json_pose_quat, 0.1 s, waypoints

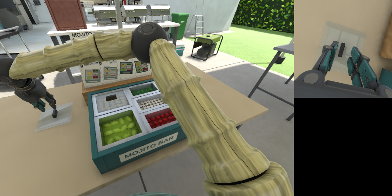R 647 416 77, 32 8 -95, 26 -97 1, 36. Base. Head -8 39. Camera 135 -12 482, 77 -11 -63, -14 -99 0
{"arm": {"position": [0.647, 0.416, 0.077], "rotation": [0.017, -0.978, -0.130, -0.164], "gripper": 0.036}, "base": [0.000, 0.000, 0.000], "head": [-0.139, 0.681]}

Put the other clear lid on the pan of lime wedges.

{"arm": {"position": [0.647, 0.416, 0.067], "rotation": [0.021, -0.977, -0.130, -0.165]}, "base": [0.000, 0.000, -0.001], "head": [-0.123, 0.685]}
